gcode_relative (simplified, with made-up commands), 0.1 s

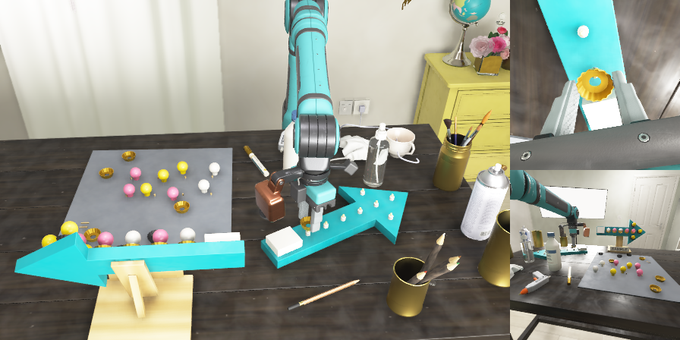R 728 205 69, 0 0 -100, 68 73 0, 37. Camera 1551 369 834, -75 -27 -60, -33 94 0

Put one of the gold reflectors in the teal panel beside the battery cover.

G91 G1 X0.2 Y-0.1 Z-3.3 A0.0 B0.0 C0.0 S35.1
